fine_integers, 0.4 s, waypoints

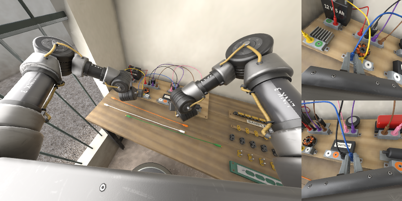R 535 -118 57, 74 6 -67, 8 -100 0, 11. L 615 136 59, 74 -8 -67, -10 -100 0, 11. Base. Camera 124 7 576, 63 5 -78, 8 -100 0
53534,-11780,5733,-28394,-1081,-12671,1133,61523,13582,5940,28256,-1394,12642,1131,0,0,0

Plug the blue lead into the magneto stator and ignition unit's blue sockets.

53550,-11779,5073,-28438,-1083,-12588,23,61637,13575,5168,28300,-1403,12623,32,2,0,0
